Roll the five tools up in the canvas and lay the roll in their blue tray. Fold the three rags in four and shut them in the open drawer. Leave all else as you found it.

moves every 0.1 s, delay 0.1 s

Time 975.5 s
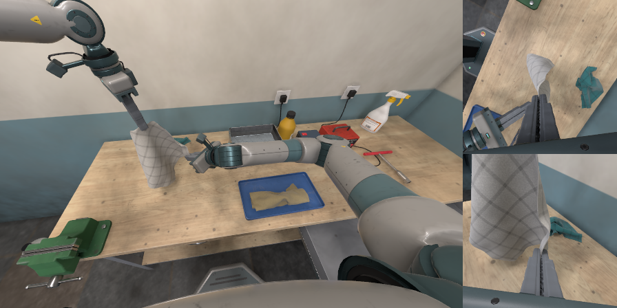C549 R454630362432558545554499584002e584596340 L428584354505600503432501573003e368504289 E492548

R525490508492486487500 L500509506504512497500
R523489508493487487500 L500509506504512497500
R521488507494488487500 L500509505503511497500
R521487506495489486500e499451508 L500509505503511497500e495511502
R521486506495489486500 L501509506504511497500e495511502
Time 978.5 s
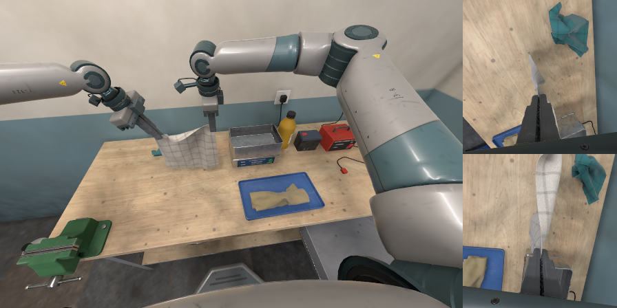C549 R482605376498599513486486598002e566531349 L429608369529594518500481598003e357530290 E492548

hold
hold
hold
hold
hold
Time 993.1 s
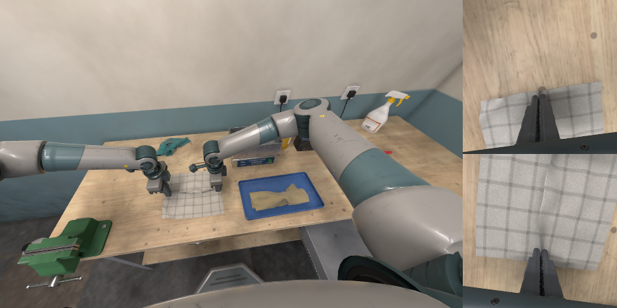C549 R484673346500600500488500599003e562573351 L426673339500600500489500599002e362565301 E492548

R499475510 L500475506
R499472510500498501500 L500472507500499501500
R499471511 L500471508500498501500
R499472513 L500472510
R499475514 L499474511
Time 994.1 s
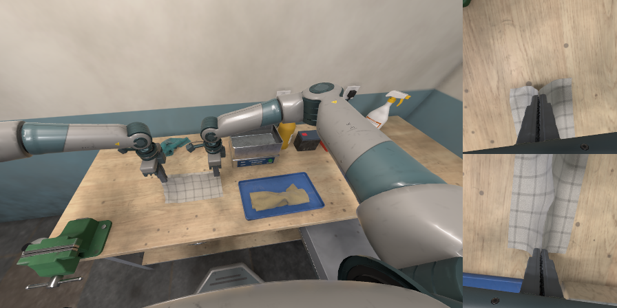C549 R483654356499600501487499599003e564561351 L425654348500600501486499599002e361554300 E492548

R498480519505500501500 L498480519505500501500
R498481520506500501500 L498481521506500501500
R498482520507500501500 L498481522507500501500
R498482521509500501500 L498482522508500501500
R498483522510500502500 L498483522510500502500
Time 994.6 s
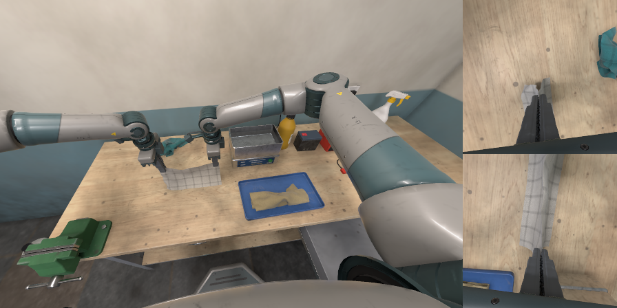C549 R482647364499600508487492599003e564555352 L423646355499600507486493599002e362549301 E492548

R497484522512500502500 L498484522512500502500
R498486521513500502500 L498486521514500502500
R499490515510499501500 L499490515
R500495507506500501500 L500495507506500501500
hold
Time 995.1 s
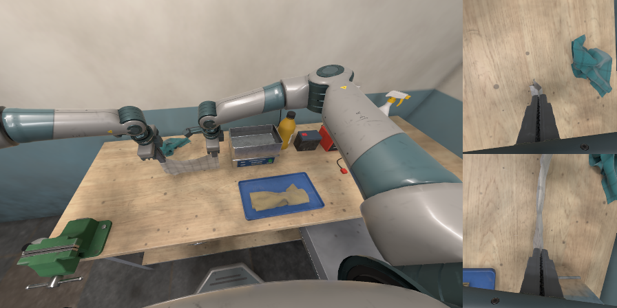C549 R480640374497597524487476596003e564550351 L422640365496597523487476596002e361548300 E492548

hold
hold
hold
R501499499
hold
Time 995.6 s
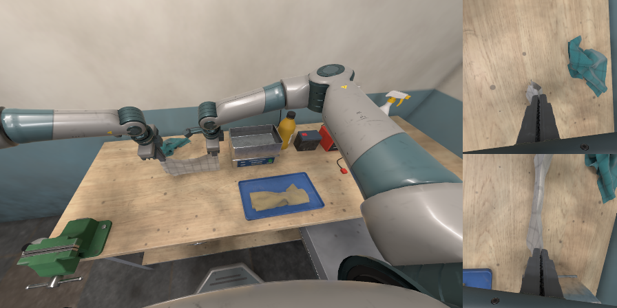C549 R480640374496597526487474596003e564550351 L422640366496597525487475596002e361548299 E492548

hold
hold
hold
hold
hold
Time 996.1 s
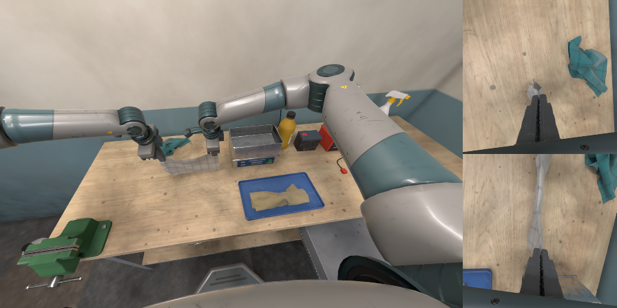C549 R480640374496597526487474596003e564550351 L422640366496597525487475596002e361548299 E492548

hold
R502505494503500501500 L502504495502500500500
R503511489506500501500 L503510490505500501500
R504517484510500501500 L503517484507500501500
R504519482511500501500 L503519481508500501500
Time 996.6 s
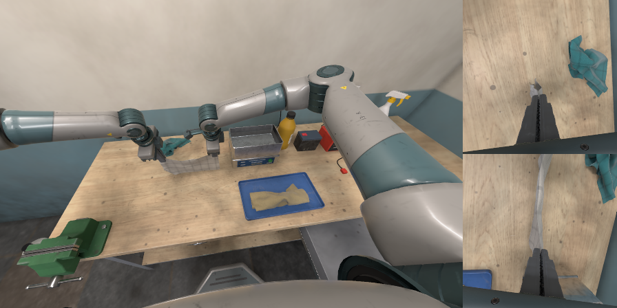C549 R480641373496596528487472595003e565551351 L422641365496596527487473595002e360549299 E492548

R503519480510500501500e495513500 L504520480507500501500e495515495
R503519480509499502500 L504519480507500501500
R503519480508499501500 L504518481506500501500
R504518480508500501500 L504518481506500501500
R504517480508500501500 L504517480505500501500
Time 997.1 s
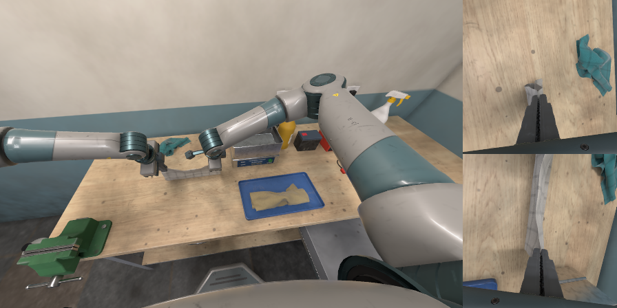C549 R482649366494591541487458590003e563556352 L423649358494593537487463592002e357555296 E492548

R504517480507500501500 L504518479505500501500
R504517480507500501500 L504517479505500500500
R504517480507500501500e489521498 L504517480505500500500
R504518479507500501500e489521498 L504517479505500501500
R504518478507500501500e488523497 L504518479505500501500
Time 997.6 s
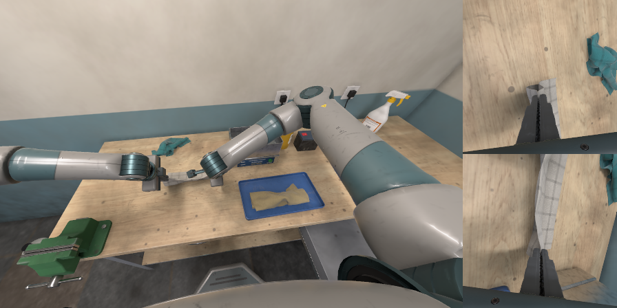C549 R483657358493586550488449585003e560565351 L424657350494590543487457589002e356563293 E492548

R504519477507500501500e487526496 L505519477506500501500
R504520476508500501500e487528496 L504520476506500501500
R504520477508500501500e486528495 L504520476506500501500
R504518478507500501500 L504519478505500501500
R503515481506500501500 L504516481504500501500
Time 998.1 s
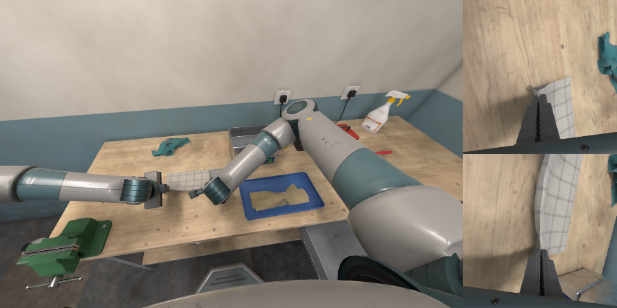C549 R484665349492580559489440579003e554575350 L426665341493586550488450586002e355573291 E492548

R503512484504500501500 L504512485503500500500
R503507490 L503507490502500500500
hold
R501500498501500500500
hold
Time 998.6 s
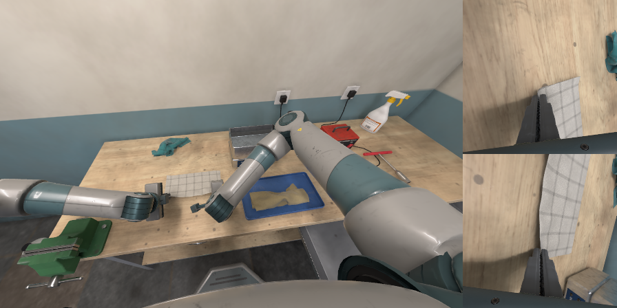C549 R485670344491577563489436576003e551583348 L427670335492584553488446583002e355579289 E492548

hold
R501499499
hold
R502499499500500500510 L501499500500500500510
R501499500500500500507 L501498501500500500507
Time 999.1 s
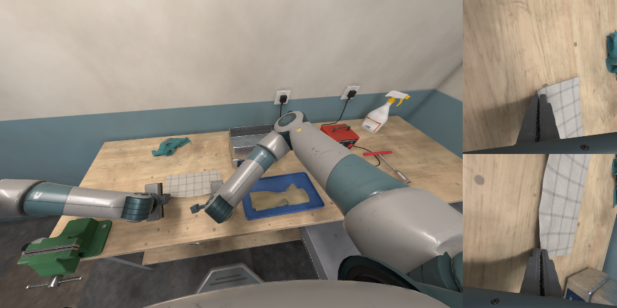C549 R485670344491576564489435576003e551583348 L426670335492584553488446583002e355580289 E492548

R501498502500500500509 L500498502
R500498503 L500497503500500500505e501495503
R501497503500500500506 L500497503500500500512e502495504
R501496503 L501497503
R501496503 L501496503
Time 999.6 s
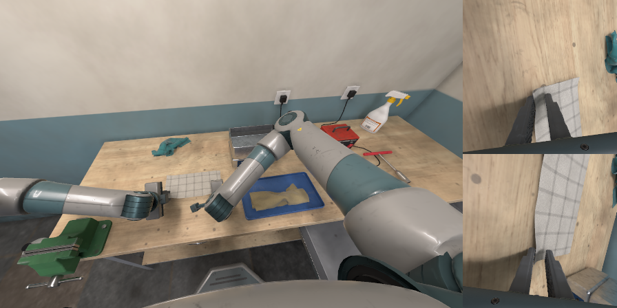C549 R485670344491577564489436576021e551582348 L426670336492584553488446583021e355578289 E492548

R501494500 L501494501
R501492497500500500503 L501491498501500501503
R502488493 L502487493
R502485489 L502484490
R503482486e496493501 L503481488500500500500
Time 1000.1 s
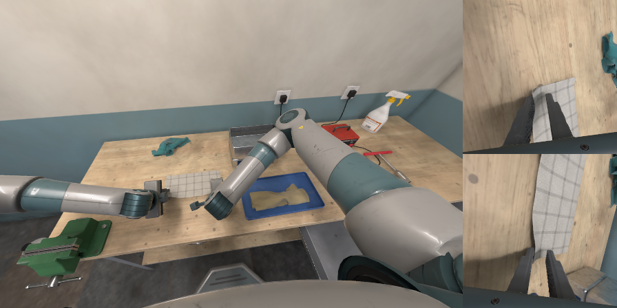C549 R485667344491577564489436576024e552581349 L426667337492584554488446583024e355577289 E492548

R503482485e494492501 L502480488
R503483487 L503482489
R503487489500500500503 L502485491500500500503
R502491493 L502490493
hold
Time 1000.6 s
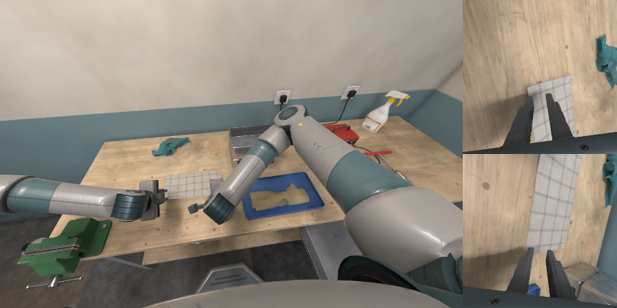C549 R485661339491577564489436576027e550578349 L427660332492584554488446583027e354574288 E492548

hold
hold
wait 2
R499498500498503502500 L499497505
R497497501497507504503 L496495510499500500500
R495495503494510506500 L492492516
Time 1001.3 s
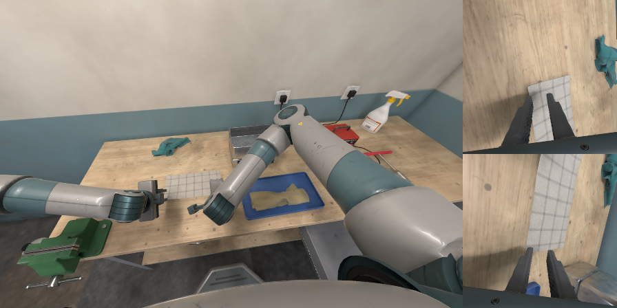C549 R485660339491577564489436576027e550578349 L427659332492584554488446583027e353574288 E492548

R494494504493512507500 L491490519498500500503e495480499
R492493505492514508500 L489488522e495478499
R491493505491515509504 L488487525498500500500
R491493506491517509500 L487487526
R491492506490517510500 L486487527498500500500
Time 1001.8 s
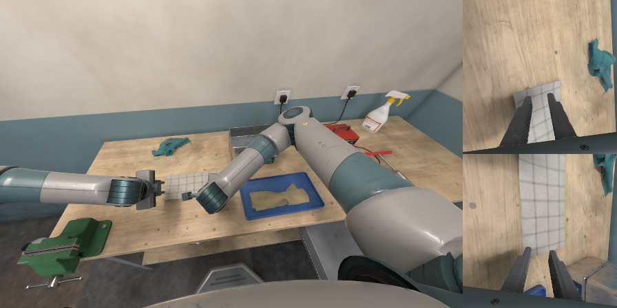C549 R482658341494582557510444582034e553579349 L423656340492585552488448584030e351567287 E492548

R490492506490518510500 L486486528498500499500
R490492506490518510504 L485486529498500499503
R489493506490518509500e505505499 L485488529498500500500
R489493506490518509500e505505499 L485489530498500500500
R489494507490518509500e503504499 L485491530498500500500
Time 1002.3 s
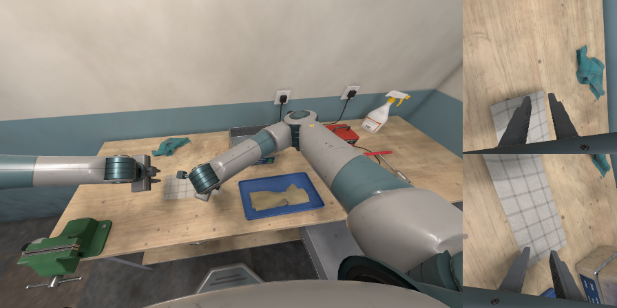C549 R478655343495589545538459583038e556582349 L416651352493587549488451586033e350560286 E492548

R489496506490518508504 L485492529498500500503e503486506
R489498506491517507500 L485495528498500500500
R488499505491517506500 L484496528498500500500
R487500506491517505500 L483499528
R486502506491518504503 L482500529498500500503
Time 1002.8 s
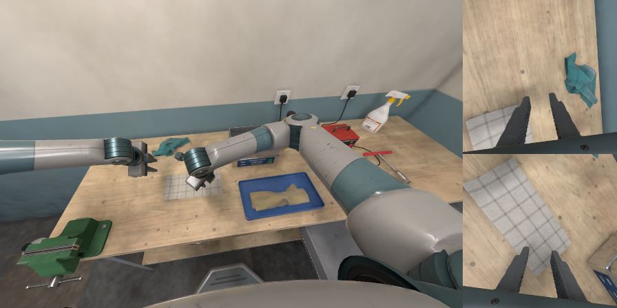C549 R473654346496594534562476575042e556584348 L409649365493589546488454588036e351555287 E492548

R485504506491519503500 L482501530498500500500
R485506506491521503500 L481501531497500499500
R483507506491522503500 L480501532e510498514
R483508506491522503504 L479502532498500499503e511497514
R483508506491522503500 L480502532498500500500
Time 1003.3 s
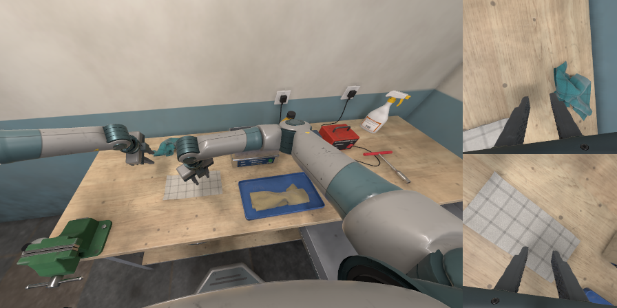C549 R466656349499598521582489556045e551589346 L401650377494590542487457590039e353554291 E492548

R484508506491522502500 L480503530498500500500
R485508506492521502500e482508494 L481501529498500500500
R485508505492520502504 L482501527498500500503
R487508504493518502500 L484502524498500500500
R488506504494516501500 L486502521
